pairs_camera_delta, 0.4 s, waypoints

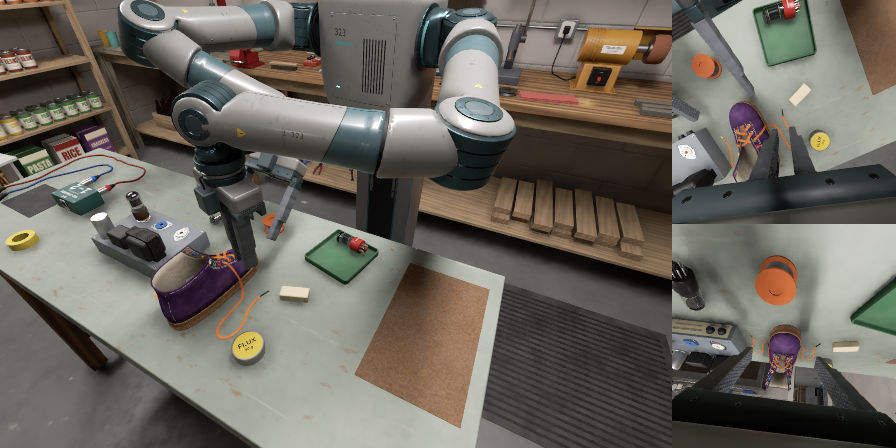R -187 3 710, -38 92 -8, 86 31 -41, 114. L -163 59 584, 2 78 62, 69 44 -57, 20. Base. Camera 527, -2 -78 -62

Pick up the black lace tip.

R: position x=+0 y=+0 z=+0 | L: position x=+1 y=+25 z=+21 grip=+4 | base forward=+0 left=+0 turn_left=+0.0
